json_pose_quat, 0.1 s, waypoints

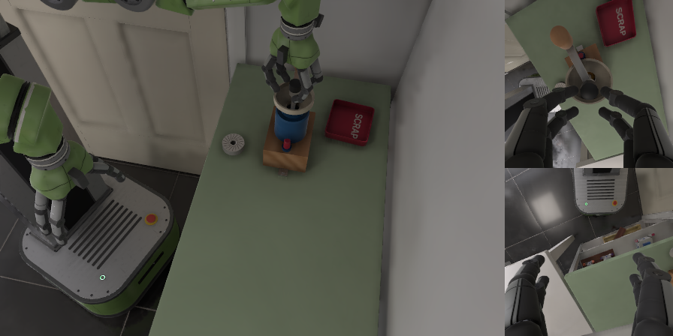R 373 -108 236, 0 0 -100, 0 100 0, 126, tips 18 -74 147, 18 74 147, -18 74 147, -18 -74 147. L 549 326 237, 0 0 -100, 100 -9 0, 32, tips 18 24 146, 18 -23 146, -18 -23 146, -18 24 147. Base. Camera 824 -256 918, -29 45 -84, 85 53 0
{"right": {"position": [0.373, -0.108, 0.236], "rotation": [0.001, 0.000, 1.000, 0.000], "gripper": 0.126, "thumb": [0.018, -0.074, 0.147], "index": [0.018, 0.074, 0.147], "middle": [-0.018, 0.074, 0.147], "ring": [-0.018, -0.074, 0.147]}, "left": {"position": [0.549, 0.326, 0.237], "rotation": [0.001, -0.739, -0.673, -0.003], "gripper": 0.032, "thumb": [0.018, 0.024, 0.146], "index": [0.018, -0.023, 0.146], "middle": [-0.018, -0.023, 0.146], "ring": [-0.018, 0.024, 0.147]}, "base": [0.000, 0.000, 0.000]}

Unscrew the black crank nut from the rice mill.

{"right": {"position": [0.373, -0.109, 0.236], "rotation": [0.002, 0.000, 1.000, 0.001]}, "left": {"position": [0.536, 0.335, 0.238], "rotation": [-0.001, -0.967, -0.256, -0.002], "gripper": 0.031, "middle": [-0.018, -0.024, 0.146], "ring": [-0.018, 0.024, 0.146]}, "base": [0.001, 0.000, -0.001]}
